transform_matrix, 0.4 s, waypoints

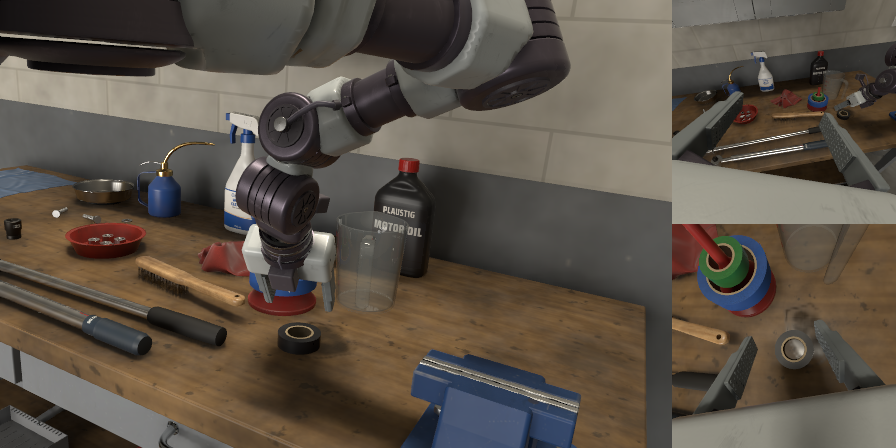R 488 -432 65, 53 -28 -80, -47 -88 0, 77. L 502 6 337, 60 -77 -21, -79 -53 -32, 104. Camera -236 -240 394, 91 -30 -28, -29 -95 7
right matrix: 0.706 -0.470 0.530 0.488 -0.375 -0.883 -0.283 -0.432 0.600 0.001 -0.800 0.065; gripper: 0.077
left matrix: -0.139 -0.787 0.601 0.502 -0.358 -0.526 -0.772 0.006 0.923 -0.322 -0.208 0.337; gripper: 0.104

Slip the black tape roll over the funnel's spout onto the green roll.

right matrix: 0.704 -0.477 0.526 0.473 -0.382 -0.879 -0.287 -0.433 0.599 0.001 -0.801 0.044
left matrix: -0.140 -0.787 0.601 0.502 -0.357 -0.526 -0.772 0.006 0.924 -0.322 -0.207 0.337
